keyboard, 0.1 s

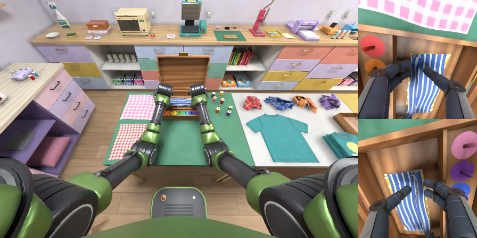R 106 677 612, -1 99 14, -7 14 -99, 24, tips 0 -21 145, 12 21 147, -12 20 146. L -80 676 612, -1 99 14, -3 -14 99, 25, tips 0 21 145, 12 -22 147, -12 -20 147. Base. Head 0 55. Camera 1532, 0 82 57, 100 0 0

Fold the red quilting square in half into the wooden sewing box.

R> d1 r6 s1 x1 L> r6 s1 x1 index 0 2 -1
